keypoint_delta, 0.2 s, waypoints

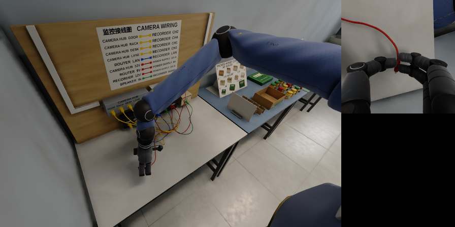R -95 744 386, -8 99 -10, 22 -8 -97, 1, tips 0 -13 159, 15 9 160, -15 11 161. Base. Camera 822, 4 68 74, 100 -6 0

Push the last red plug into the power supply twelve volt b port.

R568488503503500491498500500t500520486i500486491m500482490 B500500500
